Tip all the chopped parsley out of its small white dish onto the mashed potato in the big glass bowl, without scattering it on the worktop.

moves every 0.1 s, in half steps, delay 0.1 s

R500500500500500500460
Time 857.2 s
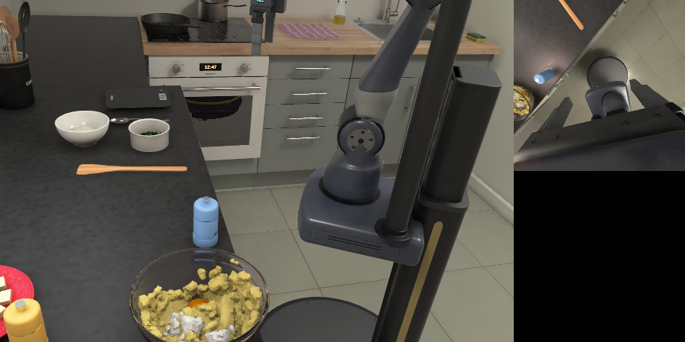C530 R514581534500600500526499597110e597534518

R495504506499498502460
R484512516499498504460
R466528529501496508460
R447542542501492514460
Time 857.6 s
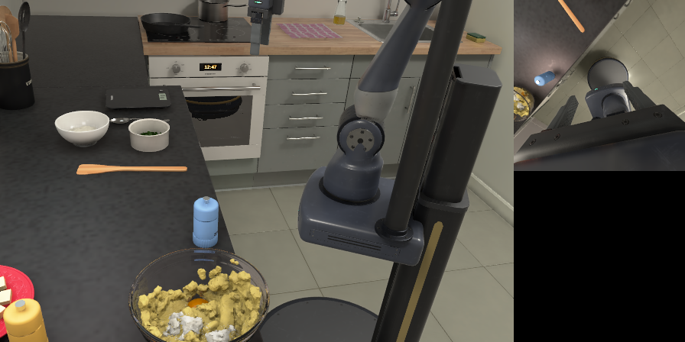C530 R510584537497600500524500597078e594534518

R435552550502490517460
R431556555500490518500
R430558557500490518500
R429556558502488520500
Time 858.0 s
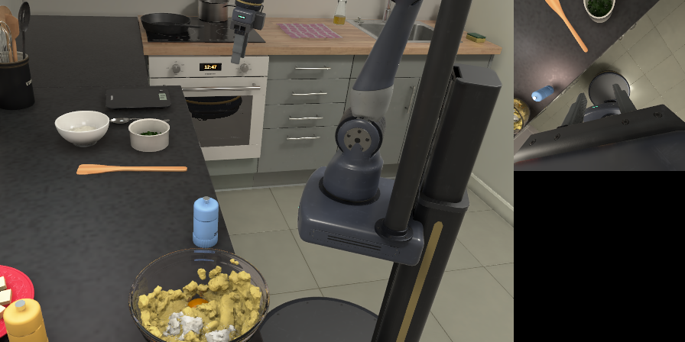C530 R496596549484599500516503599042e584532520

R430556557502488520500
R429558558501490521500
R429556558501490521500
R430556557502490520500
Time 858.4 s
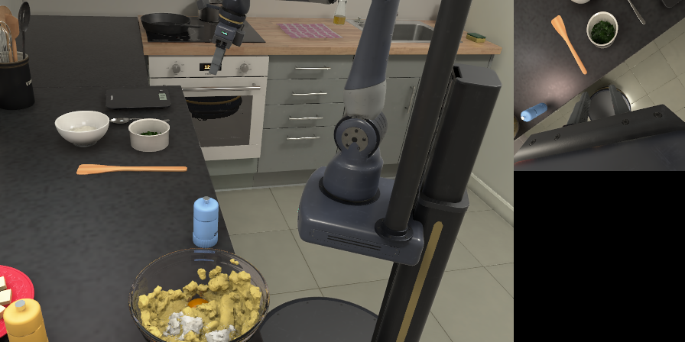C530 R483607560472596498509504600038e575532523

R430556557502490520500
R430554557501488521500
R430554557501488521500
R430556557502490520500
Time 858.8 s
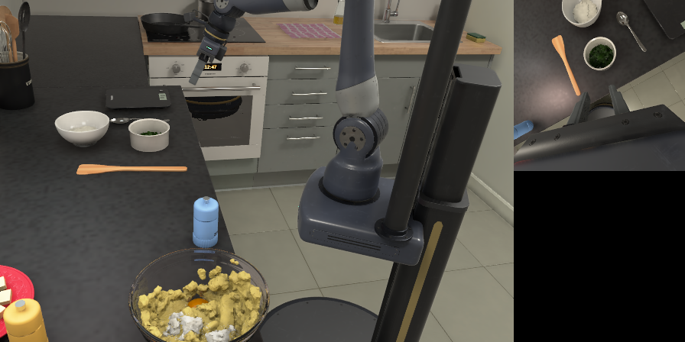C530 R468620572459591496499504600038e561535532

R429556555502490520500
R430554554502488520500
R431560549501488521500
R434566542501490521500
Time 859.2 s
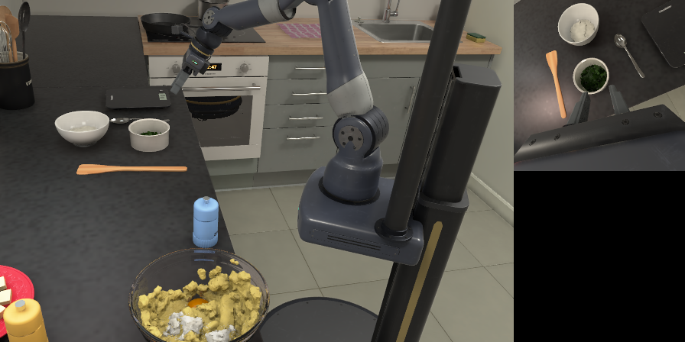C530 R451634585445583492489502599038e543544547

R443568528500490518500
R452566515502492517500
R465552505501496511500
R480534499501498506500
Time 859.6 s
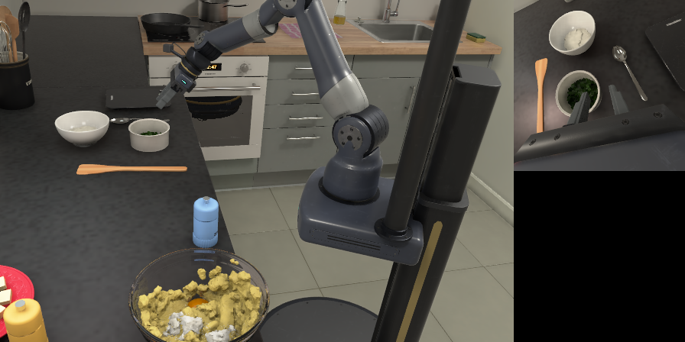C530 R440648590437577489484500599038e533553555

R493518496
hold
hold
hold
hold
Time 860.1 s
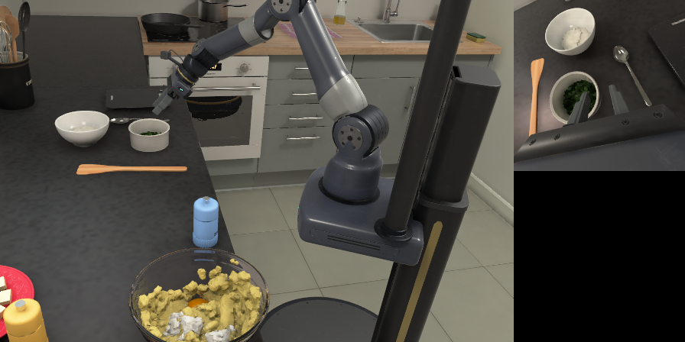C530 R439651589437576489483500599038e531555556

hold
R503498500
R503496500
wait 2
R501502498
R497514495
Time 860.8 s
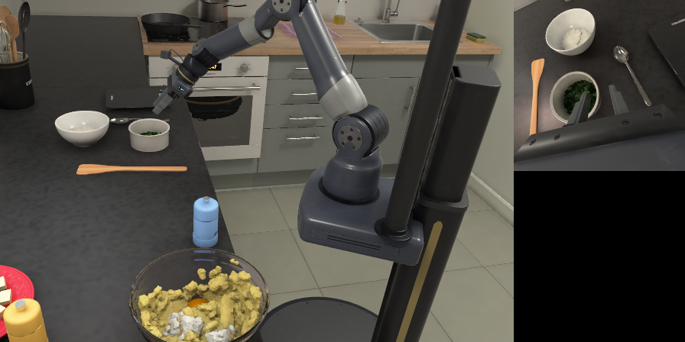C530 R439651589436576489483500599038e531555556

R490526490
R483536486
R476540488
R476536491
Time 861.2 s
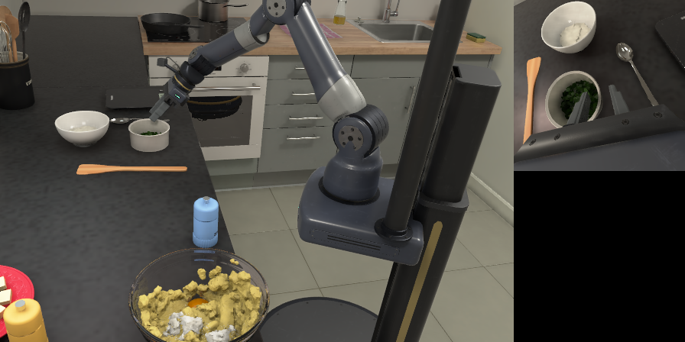C530 R435658587437577489483500599038e526559557

R481526495
R488516498
R494508498
R498502499
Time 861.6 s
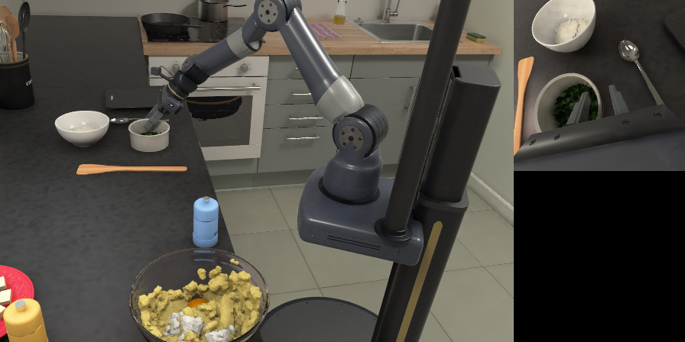C530 R432663587437577489483500599038e523562558

hold
hold
R503498500500500500462
hold
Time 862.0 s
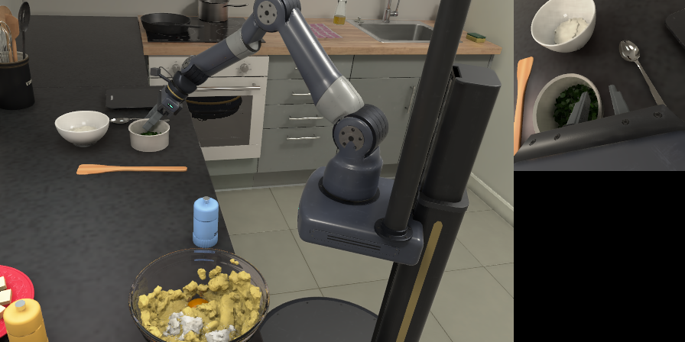C530 R432663586437577489483500599033e523562558

hold
hold
hold
hold
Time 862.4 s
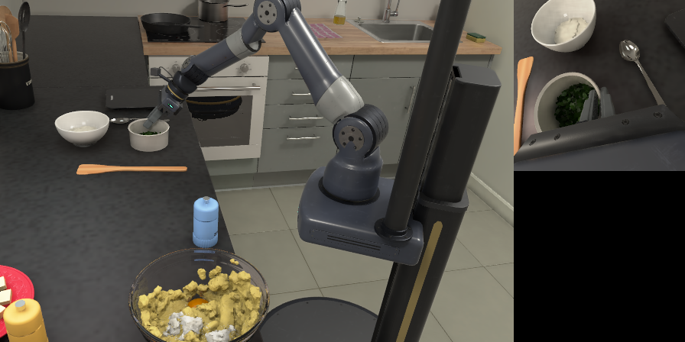C530 R432663586437577489483500599008e523562558

hold
hold
hold
hold
R503482497
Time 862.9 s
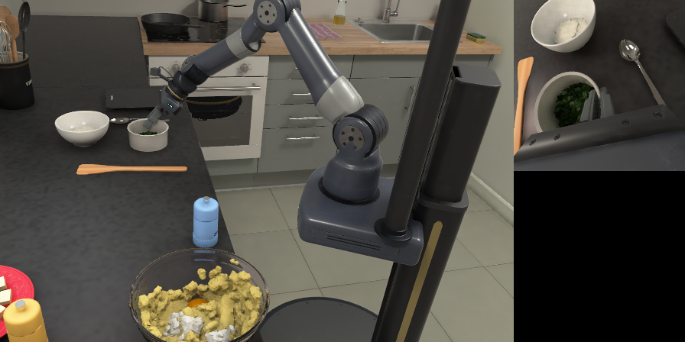C530 R432663586437577489483501599008e523562558

R504462493
R504430485502492501500
R505404475499486502500
R508392465497480500500
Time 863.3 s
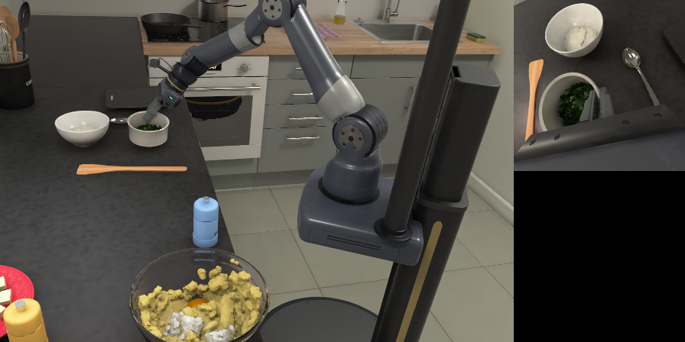C530 R432650583437577486478499597007e528556554

R512396453498476499500
R514406439499476502500
R515416425499476502500
R517434410497474500500
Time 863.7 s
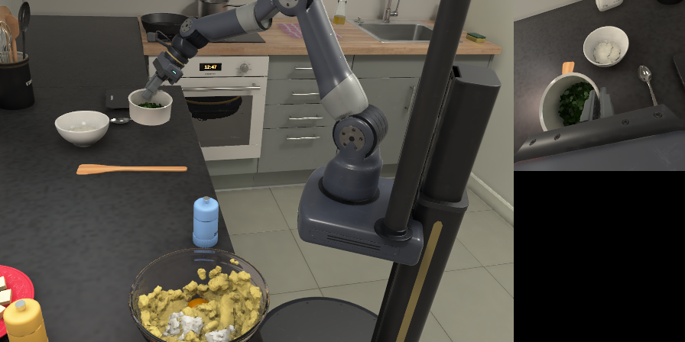C530 R434632573440577477463499593007e534550549

R519450402497474500500
R521466396497476500500
R522478394497476500500
R522488391498474499500
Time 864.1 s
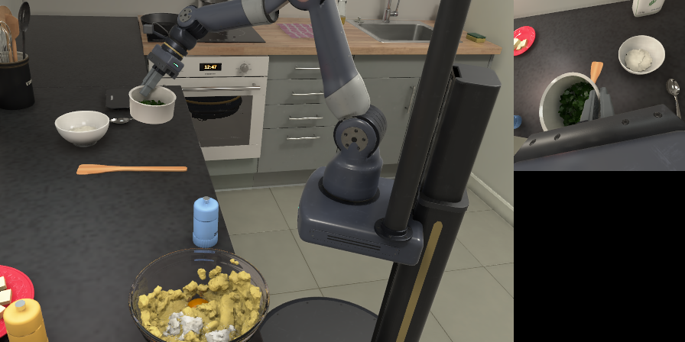C530 R438623548447577464444499583007e541543538

R522494391498474499500
R522494391497476500500
R524496393497476500500
R524496393498474499500
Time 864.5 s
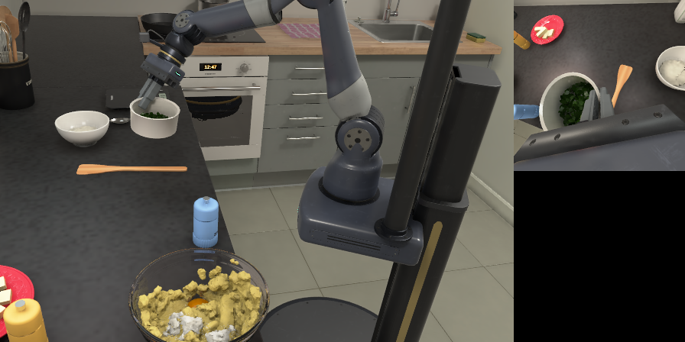C530 R442623524454577455429499571007e543541531

R524496393498474499500
R524496393498476499500
R524496393498476499500
R524494395498474499500
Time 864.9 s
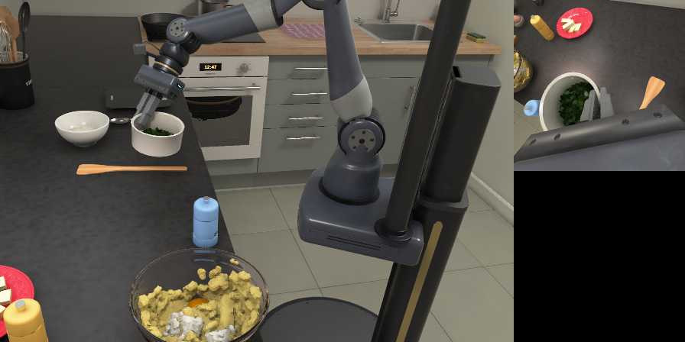C530 R446623500464577448417499556007e544540524

R524494395497474500500
R524496395497476500500
R524496395498476499500
R524494395498474499500
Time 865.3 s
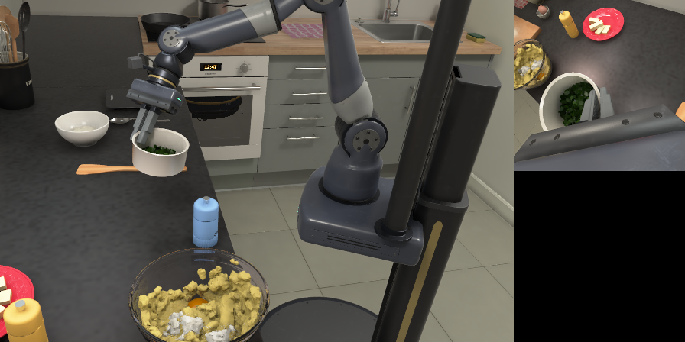C530 R450623479472577442409499542007e543540519

R524496395502474501500
R521496398506476505500
R521496398511476509500
R521496398514476511500
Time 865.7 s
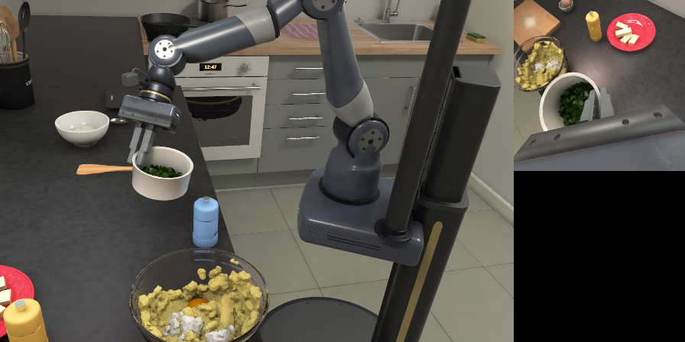C530 R454623453482579442402493521007e540542509

R520498400514474514500
R520496403517476514500
R520496403520476514500
R520496403521478515500
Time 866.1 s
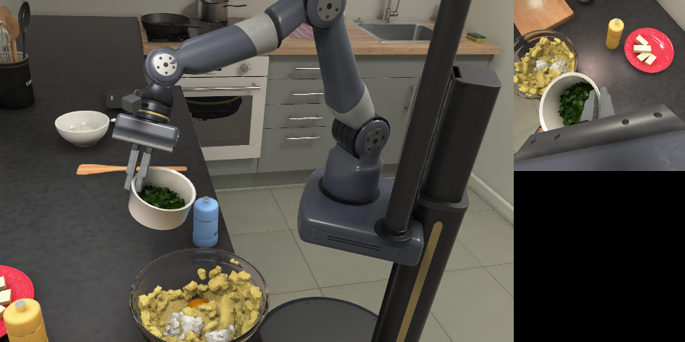C530 R458623430483585450402480500007e539545498

R519498404521478515500
R518496412523478513500
R516496420522482511500
R513496441516488508500
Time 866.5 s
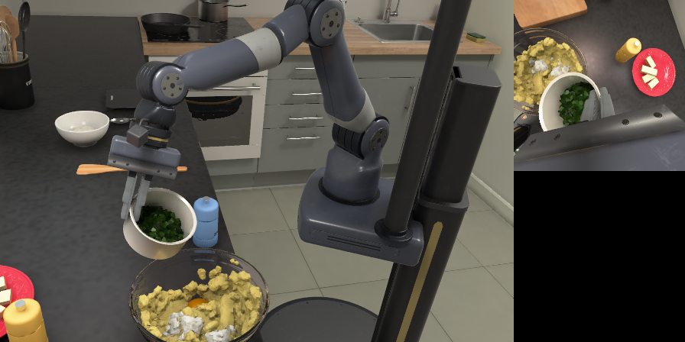C530 R461624410480591463406472480007e537552485

R509496464511492506500
R504494485
hold
hold
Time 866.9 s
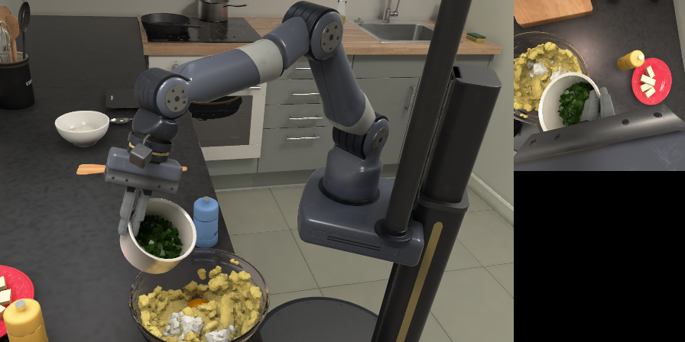C530 R462624404479592467408470476007e536555481

R503496505501498498500
hold
R503496503
hold
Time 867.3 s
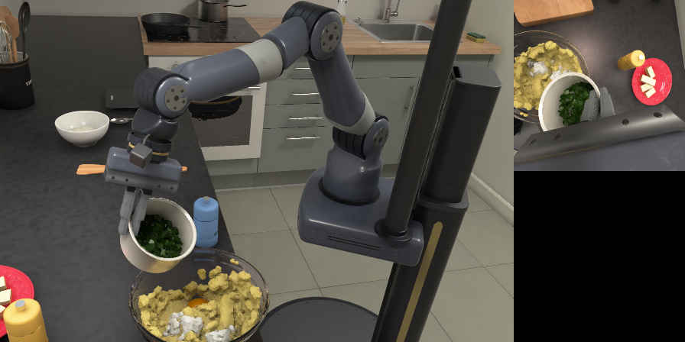C530 R462624404479592467408470475007e536555481

hold
hold
R503496505
hold
hold
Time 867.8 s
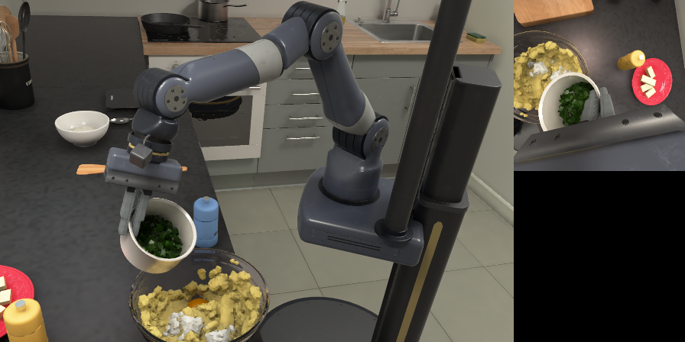C530 R462624405479592467408470475007e536554481

hold
R504490501506500505500
R506486499512498510500
R508482496517494517500
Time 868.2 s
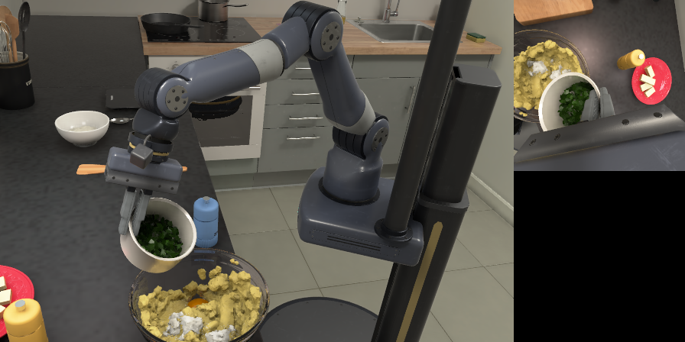C530 R462623404476592470409468474007e537554480

R508482496523492522500
R512482495527494524500
R514484493527494524500
R514486493524492525500
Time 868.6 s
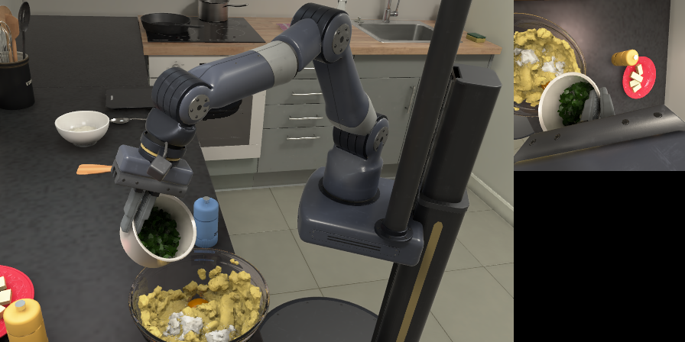C530 R463621403464592483416460464007e540554477

R514488493524492525500
R516490490527492524500
R519494487527494524500
R520498485525494526500
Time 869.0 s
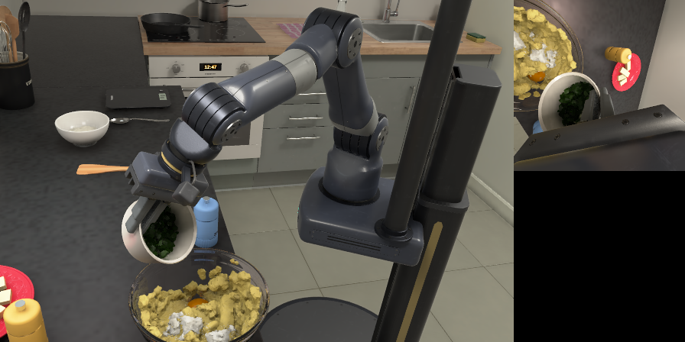C530 R466619400445584499428453449007e546556470

R520498485525492526500
R521500484527492524500
R521502484527494524500
R522504482527494524500
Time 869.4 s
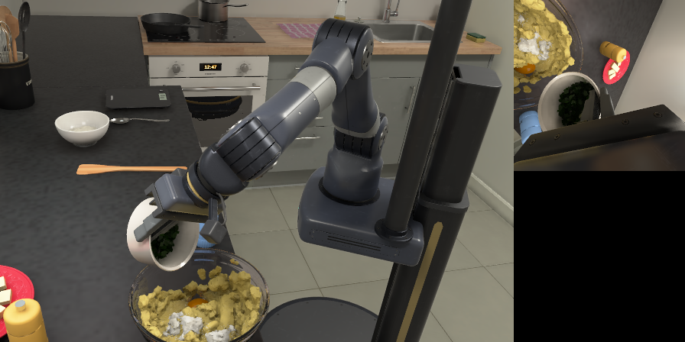C530 R470619396430571510441451436007e551560463

R524504483527492524500
R525502482525492526500
R527502483525492526500
R527504483527492527500
